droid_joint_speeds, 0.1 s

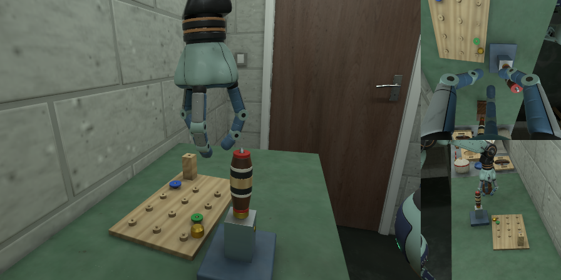R joints -43 19 96 -6 62 -124, 355 325 1064, -2 -3 -100, -98 18 2, 32, tips 0 -24 146, 21 12 146, -21 12 146. Torso joints 285. Base. Camera 133 633 1190, 56 -77 -30, -82 -58 -2

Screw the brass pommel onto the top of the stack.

[0.13, 0.27, 0.07, -0.01, -0.38, -0.86, 0.78, 0.000, 0.000, 0.000, 0.000, 0.000, 0.000, 0.000, 0.000, 0.000, 0.000, 0.000, 0.000, 0.00]
